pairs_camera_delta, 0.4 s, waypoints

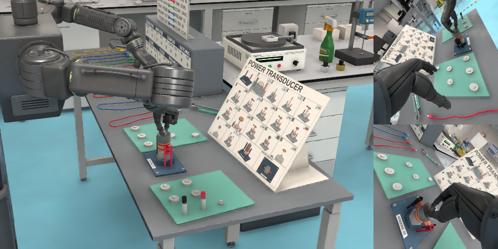R -71 17 1494, 0 90 43, 64 -33 70, 4, tips 10 27 105, 15 48 105, 6 38 53, -8 36 47, -18 35 43. L -152 -157 1724, -1 91 41, -80 -25 54, 76, tips 13 5 105, 20 -83 105, 5 -84 105, -8 -34 56, -17 -33 50. Base. Camera 753, 2 -91 -41

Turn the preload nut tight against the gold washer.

R: position x=+0 y=+1 z=+0 rotation rx=+0.0 ry=+4.5 rz=+1.5 grip=-4 thumb thumb_x=+15 thumb_y=+33 thumb_z=-17 index index_x=+7 index_y=-33 index_z=-22 middle middle_x=+0 middle_y=+0 middle_z=+0 ring ring_x=+0 ring_y=+0 ring_z=+0 little little_x=+0 little_y=+0 little_z=+0 | L: position x=+0 y=+0 z=+0 rotation rx=-0.1 ry=+0.0 rz=+0.0 grip=-1 thumb thumb_x=+0 thumb_y=+0 thumb_z=+0 index index_x=+0 index_y=+0 index_z=+0 middle middle_x=+0 middle_y=+0 middle_z=+0 ring ring_x=+0 ring_y=+0 ring_z=+0 little little_x=+0 little_y=+0 little_z=+0 | base forward=+0 left=+0 turn_left=+0.0
